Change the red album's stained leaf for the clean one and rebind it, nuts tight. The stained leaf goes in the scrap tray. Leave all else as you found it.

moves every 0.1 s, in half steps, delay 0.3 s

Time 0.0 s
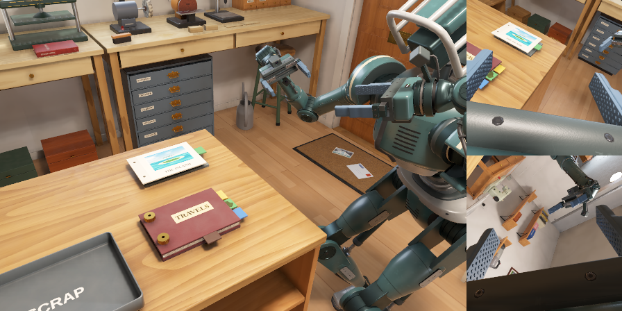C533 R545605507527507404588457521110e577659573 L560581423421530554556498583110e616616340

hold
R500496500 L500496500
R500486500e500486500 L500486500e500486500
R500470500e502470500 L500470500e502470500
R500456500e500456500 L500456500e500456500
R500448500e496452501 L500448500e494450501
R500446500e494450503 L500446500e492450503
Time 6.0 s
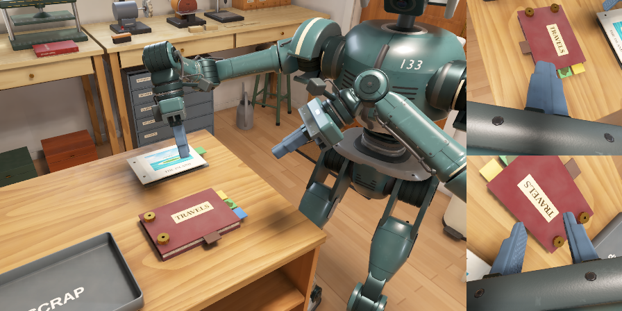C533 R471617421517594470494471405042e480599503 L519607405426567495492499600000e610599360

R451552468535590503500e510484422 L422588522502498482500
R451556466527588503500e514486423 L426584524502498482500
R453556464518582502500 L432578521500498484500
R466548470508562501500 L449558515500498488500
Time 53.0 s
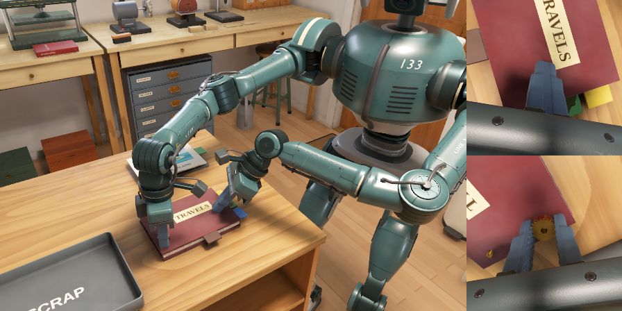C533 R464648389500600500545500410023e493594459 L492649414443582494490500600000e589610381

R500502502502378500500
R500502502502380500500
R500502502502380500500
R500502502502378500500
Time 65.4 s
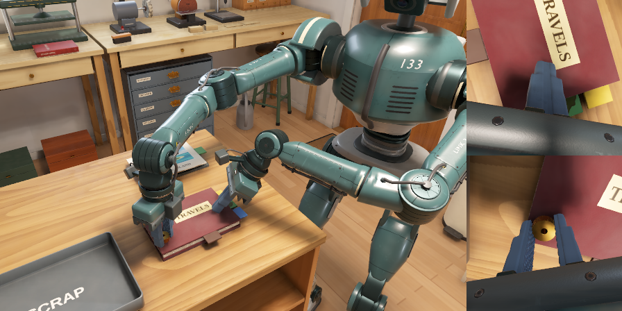C533 R464647389500600500525500597023e492591459 L492649414443582494490500600000e589610381

R500500500502378500500e502502500
R500500500502386500500
R500500500502428500500
R498496500500472500500
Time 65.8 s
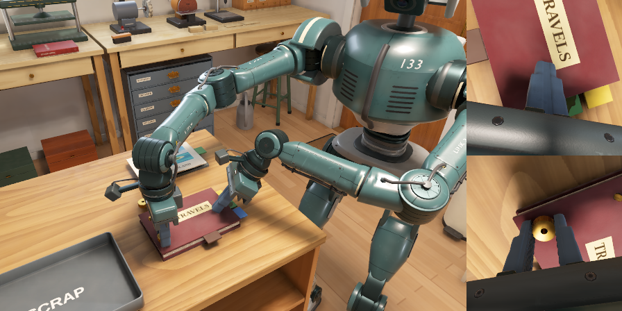C533 R464647389500600500441500581023e492590459 L492649414443582494490500600000e589610381

R500492500
R500492500
hold
R498498498
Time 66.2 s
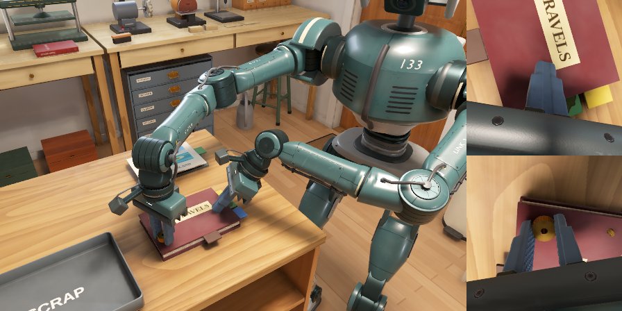C533 R464646389500600500418500558023e492590459 L492649414443582494490500600000e589610381

hold
hold
R501488506500508500500
R498476514500522500500
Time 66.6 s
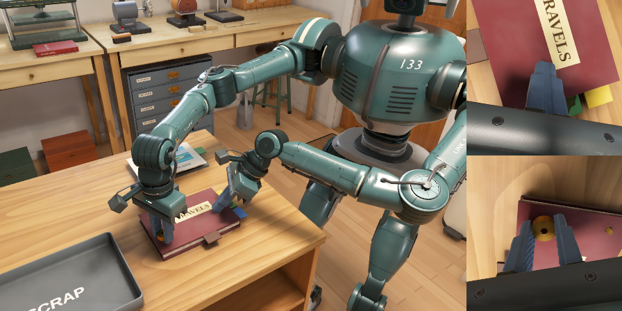C533 R464645389500600500418500558023e492590459 L492649414443582494490500600000e589610381

R491480541500558500500
R487492568500592500500
R485500583500610498500
R485502585500614498500
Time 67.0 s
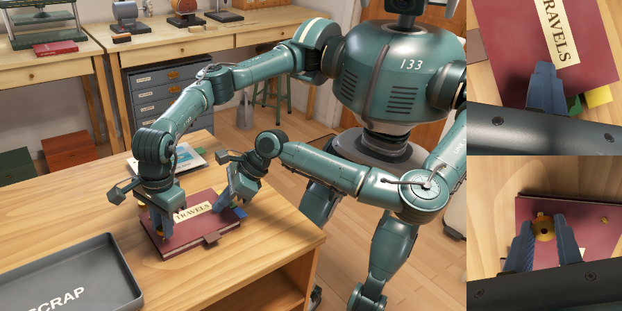C533 R464642393499600500432500573023e489589464 L492649414443582494490500600000e589610381

R485502583500616500500
R485500583500616500500
R487500582500614498500
R486502580500614498500 L502504498
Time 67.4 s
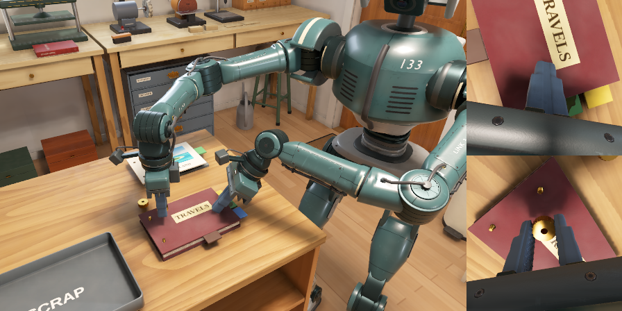C533 R461642411499600500507500600023e481591483 L492649414443582494490500600000e589610381

R486512577502606500500 L502490498
R487524566502592500500 L502474498501498496540
R493546541500558500500 L510464501504490487540
R498558516500522500500 L522470501509480475540
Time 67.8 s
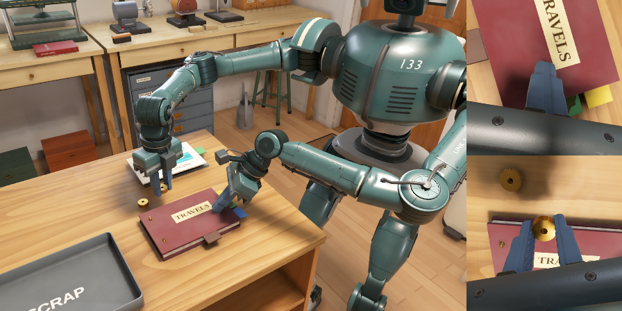C533 R458643428500600500577500563023e479592500 L492649413444583494490500600000e589610380

R500552502 L533490502513470464500
R500534500500500500517 L538506501515464458500
R500518500 L541514503516462453500
R500502500 L541514503516464453500
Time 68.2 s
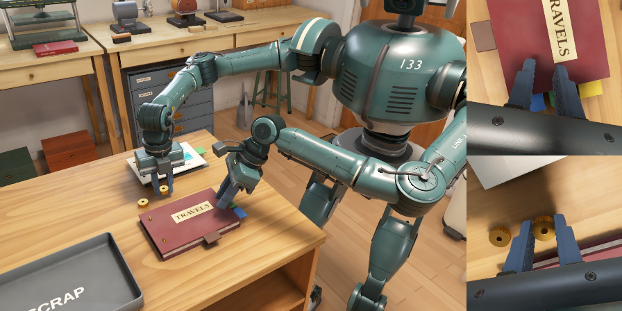C533 R457653433500600500591500541023e479596505 L496643413459591493477497597031e585605382

R500486500 L537512503515468458500
R500468500500502500500 L529508504512474466500
R500444500498506502500 L517504504506484481500e489486511
R501432504494512503514
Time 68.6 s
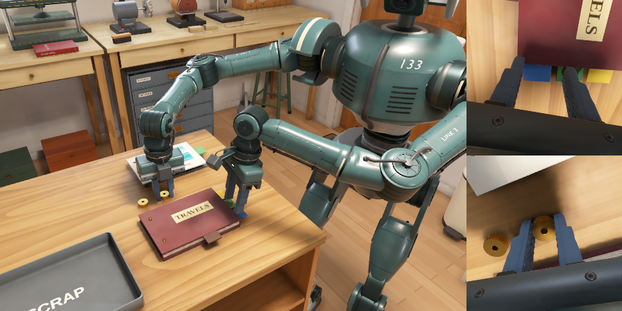C533 R457654434500600500591500541023e479596505 L505646414492600497451498587044e579602389

R504442512486530504500 L500500498500500500500
R505462520478550505500
R505482524475562507500
R505490526475564507500
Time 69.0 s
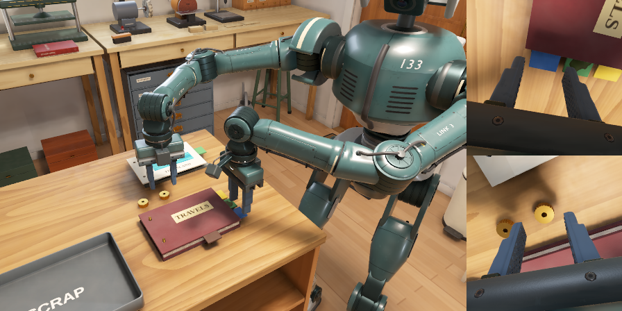C533 R457641435497600493597505526044e479592509 L507647414500600500445500584044e577600391

R505494526473566508500
R503494526473566508500
R504494528473566508500
R504494530473566508500
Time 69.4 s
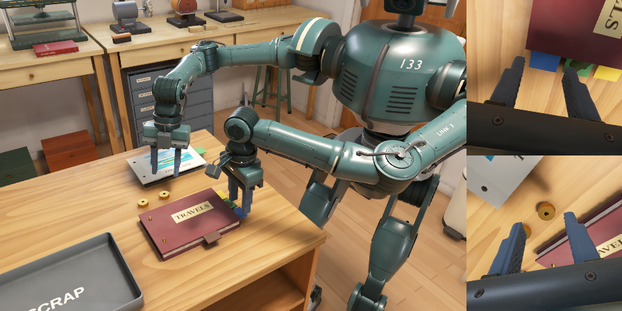C533 R458639440486597480598511484044e481591524 L507647414500600500445500584044e577600391

R502494530471566508500
R502494530473566508500
R501494526476558505500
R501496522480546505500
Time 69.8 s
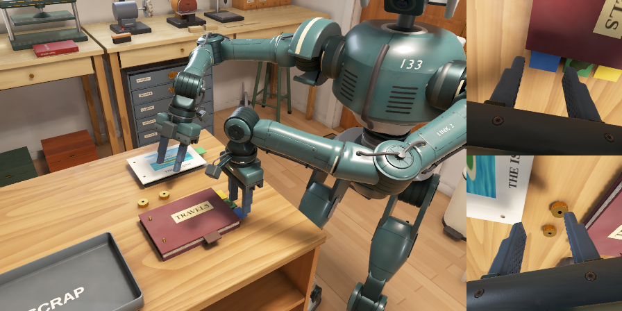C533 R459638446468590471578508438044e486588536 L507647414500600500445500584044e577600391

R500498512488526504500
R501500504496510501500
hold
hold
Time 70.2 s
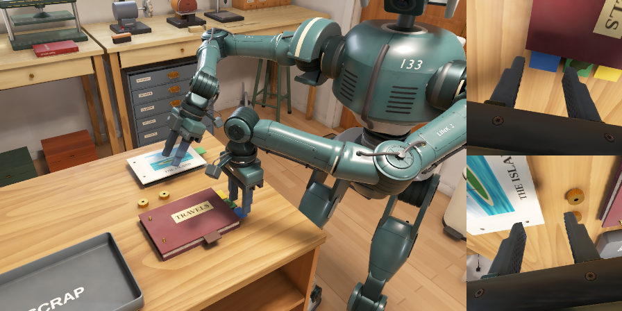C533 R459637451455585472554500416044e488586541 L507647414500600500445500584044e577600391

R500500500500500500500 L502512502
L502524502
L500526500
L498520500500498500500
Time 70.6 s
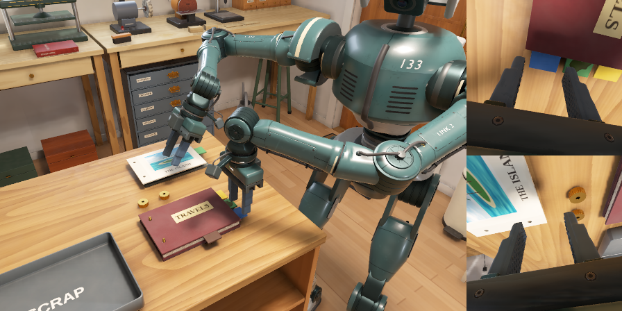C533 R459637451455585472553500415044e488586541 L507647415500600500446500584044e577601391

L500518500
L500514500
L500508500
hold
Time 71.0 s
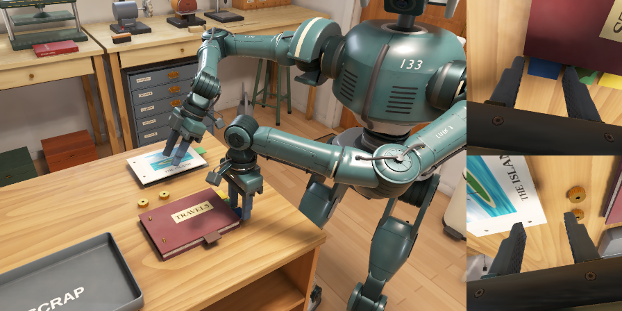C533 R459637451455585472553500415044e488586541 L507652415500600500445500583044e578603391

L500504500500500500476
hold
hold
hold
hold
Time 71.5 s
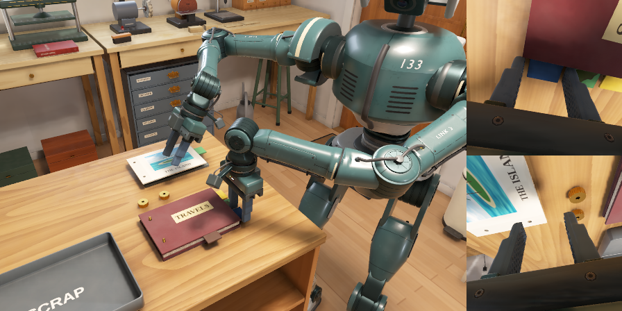C533 R459637451455585472553500415044e488586541 L507653415500600500445500583039e578603391

hold
L500494498
L500484498
L500476500
L500472502
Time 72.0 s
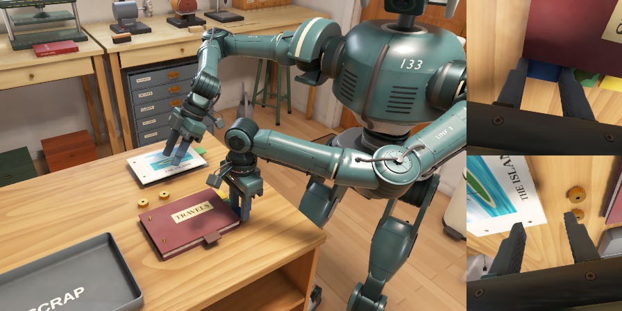C533 R459637451455585472553500415044e488586541 L507653415500600500445500583035e578603391

L500472500
L500476500
L500484500
hold
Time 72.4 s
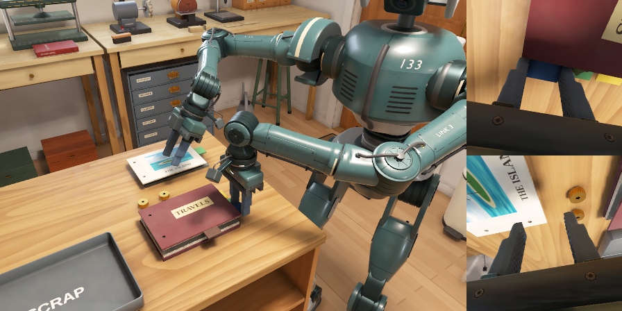C533 R459637451455585472553500415044e488586541 L507647415501600500445500583035e577601391

hold
hold
L513498494
R502500500 L528498486e524504465
R513502492 L551496475e541502442
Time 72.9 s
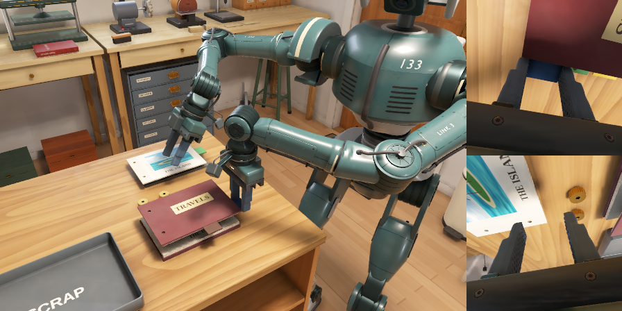C533 R459637451455585472553500415044e488586541 L507646415501600500445500583035e577600391

R528504480498500502500 L568494469500500502500e554506432
R548508465497500504500 L580492463e564510431
R567510455497500506500 L584492463e565494431
R580512447497500506500 L588492460e572488432
